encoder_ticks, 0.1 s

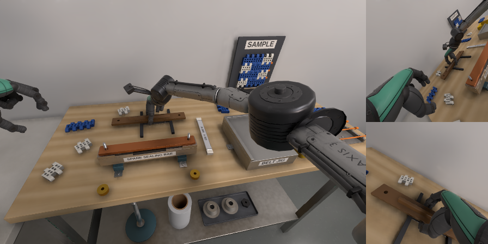R joints 95 7 -106 46 79 -42 53, 715 -4 869, -1 21 -98, 100 -1 -1, 39, tips 16 19 124, 23 73 125, 6 73 125, -10 41 56, -22 41 51. L joints 132 85 -119 116 94 -36 1, 533 271 1047, 30 -18 -94, -81 47 -35, 50, tips 15 -14 124, 24 -79 125, 6 -80 126, -10 -40 66, -21 -39 59. Torso joints 237. Base. Head -12 31. Camera 147 -18 1300, 76 -17 -63, -20 -98 3
3126,2130,839,2566,2949,1570,2653,39,16,19,124,23,73,125,6,73,125,-10,41,56,-22,41,51,3545,3011,697,3368,3117,1641,2060,50,15,-14,124,24,-79,125,6,-80,126,-10,-40,66,-21,-39,59,237,0,0,2048,1916,2406

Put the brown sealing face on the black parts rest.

3138,2137,844,2578,2949,1558,2654,51,16,10,124,23,82,125,6,81,125,-10,41,59,-21,40,53,3545,3012,698,3369,3117,1640,2061,50,15,-14,124,24,-79,125,6,-80,125,-10,-40,65,-21,-39,59,237,0,0,2048,1917,2406
